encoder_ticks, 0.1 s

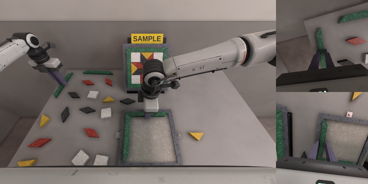R joints 97 19 -111 110 -89 70 -1, 371 -44 31, 0 0 -100, -100 0 0, 29. L joints 75 44 -74 46 79 -86 -6, 579 462 20, 0 0 -100, -10 -99 0, 21. Torso joints 335. Base. Head 0 53. Camera 145 0 496, 61 0 -79, 0 -100 0
3156,2270,787,3299,1031,2848,2040,29,2901,2551,1203,2567,2942,1071,1984,21,335,0,0,2048,2047,2647

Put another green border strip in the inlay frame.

3167,2276,797,3305,1044,2859,2039,29,2910,2559,1206,2585,2941,1056,1993,0,335,0,0,2048,2046,2645
